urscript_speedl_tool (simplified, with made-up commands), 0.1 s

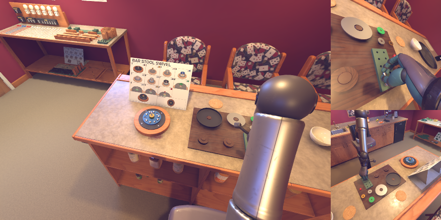R 454 736 413, 0 100 0, 81 0 58, 8, tips 16 37 124, 23 58 125, 6 61 125, -10 41 63, -21 40 57. Base. Camera 775, 0 73 68, 100 0 0

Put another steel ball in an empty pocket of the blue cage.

speedl(in_tool([0.014, 0.000, -0.132, 0.00, 0.00, 0.00]), a=5)
rq_move(255)
set_thumb([0.000, 0.000, 0.000])
set_index([0.000, 0.000, 0.000])
set_middle([0.000, 0.000, 0.000])
set_ring([0.001, -0.001, -0.015])
set_little([-0.006, 0.000, -0.016])
set_base([0.000, 0.000, 0.00])
